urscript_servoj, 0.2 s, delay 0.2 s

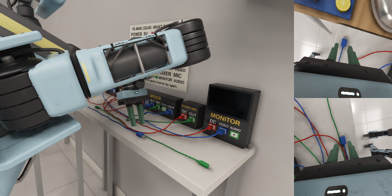R joints 138 19 -108 110 -78 95 -4, 426 -117 50, 0 -37 -93, -100 0 0, 30. L joints 145 78 -116 120 -103 101 -49, 411 474 51, -1 38 -93, 100 3 1, 30. Torso joints 380. Base. Camera 20 -603 309, 65 71 -25, 75 -66 5
servoj([2.4043, 0.3368, -1.8863, 1.9269, -1.3631, 1.6533, -0.0664]) # right
rq_move(186) # right
servoj([2.5314, 1.3647, -2.0331, 2.0966, -1.7928, 1.7657, -0.8491]) # left
rq_move(186) # left
set_torso([0.380])
set_base([0.000, 0.000, 0.0000])

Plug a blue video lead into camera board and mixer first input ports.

servoj([2.4028, 0.3416, -1.8885, 1.9303, -1.3671, 1.6515, -0.0675]) # right
rq_move(195) # right
servoj([2.5294, 1.3634, -2.0337, 2.0953, -1.7948, 1.7619, -0.8531]) # left
